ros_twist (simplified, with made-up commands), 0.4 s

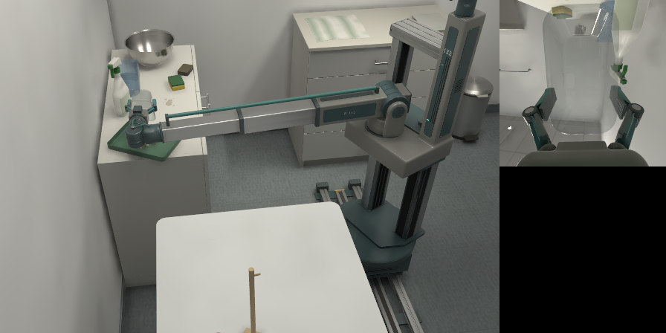R 863 -591 182, -54 -84 4, 84 -54 0, 89. Base. Camera 1549 1221 1388, -43 -64 -64, -83 56 0

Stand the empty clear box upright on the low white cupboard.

twist: {linear: {x: -0.003, y: -0.002, z: 0.005}, angular: {x: 0.00, y: 0.00, z: 0.00}}
gripper: {position: 0.084}
cmd_vel: {linear: {x: 0.000, y: 0.000}, angular: {z: 0.000}}
